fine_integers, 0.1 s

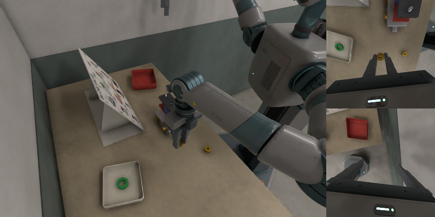R 522 -500 347, 0 0 -100, 0 -100 0, 128. L 576 263 129, 0 0 -100, -87 -49 0, 27. Base. Camera 705 638 694, -12 -70 -71, -99 15 2
52159,-49992,34698,-31396,-5,23,12800,57561,26290,12883,27140,-15823,29,2748,0,0,0

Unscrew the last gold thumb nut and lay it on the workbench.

52153,-49995,34671,-31391,-3,28,12800,57423,27944,6222,25767,-17948,0,2149,-3,-12,1
